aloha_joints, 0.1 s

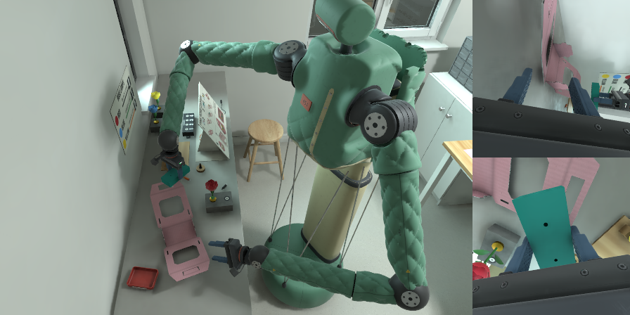R joints 71 65 -98 117 70 -71 34, 617 -356 166, 0 0 -100, 37 -93 0, 57. L joints 13 42 -54 110 23 -13 82, 632 47 74, 60 -73 -33, -7 -46 88, 60. Torso joints 912. Base. Camera 883 675 1244, -36 -62 -69, -86 51 -1
[0.234, 0.732, -0.945, 1.923, 0.399, -0.222, 1.428, 0.54, 1.235, 1.139, -1.711, 2.036, 1.225, -1.245, 0.587, 0.52, 0.912, 0.000, 0.000, 0.000]

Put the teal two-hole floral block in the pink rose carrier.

[0.234, 0.733, -0.945, 1.924, 0.399, -0.223, 1.428, 0.54, 1.236, 1.044, -1.694, 2.002, 1.230, -1.275, 0.764, 0.48, 0.912, 0.000, 0.000, 0.000]
